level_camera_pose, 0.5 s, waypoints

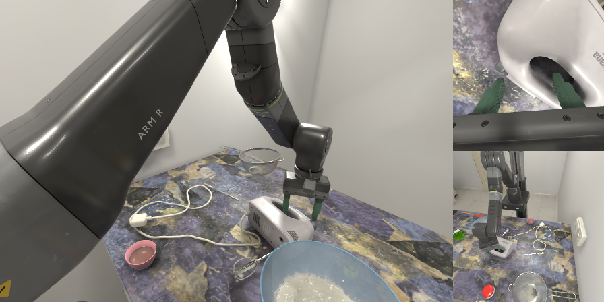R 214 401 470, 0 100 0, -97 0 23, 69. Camera 457, 0 40 91, 100 -1 0
R554600368500600500403500523069

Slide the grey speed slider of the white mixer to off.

R554603367500600500403500523060
